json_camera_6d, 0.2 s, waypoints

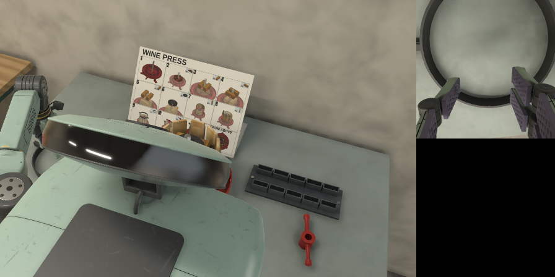R -506 28 1287, -6 70 71, 89 37 -28, 58. Base. Camera 1068, 6 -69 -72
{"arm": {"position": [-0.506, 0.028, 1.287], "rotation": [0.459, -0.616, 0.640, 0.886, 0.366, -0.284], "gripper": 0.058}, "base": [0.000, 0.000, 0.000]}

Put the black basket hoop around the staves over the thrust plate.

{"arm": {"position": [-0.506, 0.029, 1.288], "rotation": [0.459, -0.616, 0.640, 0.886, 0.365, -0.285], "gripper": 0.058}, "base": [0.018, 0.034, -0.002]}
